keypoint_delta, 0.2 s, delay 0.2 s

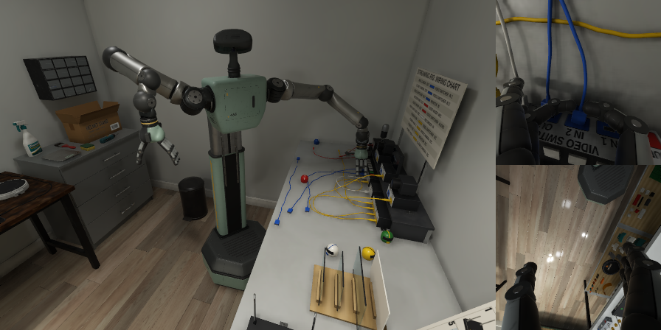R -371 418 853, 0 100 0, 100 0 8, 126, tips 0 -75 145, 23 74 147, 0 74 147, -23 74 147. L 702 753 1325, 3 98 -22, 31 20 93, 8, tips 0 15 128, 23 -86 142, 0 -10 130, -23 -86 141. Base. Camera 764, -1 46 89, 100 2 0

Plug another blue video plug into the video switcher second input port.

R503500499499499500499499500i500500500m500500500r500500500 L506500496499498493504501507t500496499i500506503m500508496r500507503 B500500500
